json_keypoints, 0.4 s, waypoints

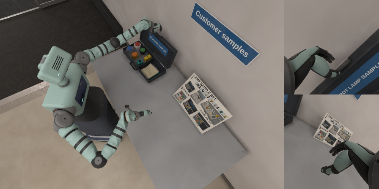R 533 -94 200, 13 24 -96, 96 21 19, 50, tips 13 8 104, 18 70 105, 3 70 105. L 629 651 314, 23 18 -96, -76 -57 -29, 34, tips 13 -16 104, 18 -63 105, 3 -63 105. Base. Camera 542 -421 1207, -3 43 -90, 100 4 -2
{"right": {"points": [517.0, -122.8, 315.9, 499.8, -101.3, 194.0, 566.6, -86.6, 207.0], "thumb": [12.6, 8.1, 104.5], "index": [18.2, 70.5, 105.1], "middle": [3.3, 70.4, 105.1]}, "left": {"points": [601.0, 629.3, 428.3, 608.4, 635.1, 305.6, 649.8, 666.3, 321.5], "thumb": [12.6, -15.9, 104.4], "index": [17.6, -62.7, 105.4], "middle": [3.5, -62.8, 105.3]}, "base": [0.0, 0.0, 0.000]}

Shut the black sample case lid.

{"right": {"points": [517.1, -122.7, 315.8, 499.8, -101.1, 193.9, 566.7, -86.4, 207.0], "thumb": [13.1, 8.7, 104.4], "index": [18.2, 69.9, 105.1], "middle": [3.4, 69.8, 105.2]}, "left": {"points": [601.0, 629.7, 402.0, 600.8, 629.5, 278.7, 644.8, 662.6, 291.5], "thumb": [12.8, -15.4, 104.4], "index": [17.6, -63.9, 105.4], "middle": [3.5, -63.5, 105.3]}}
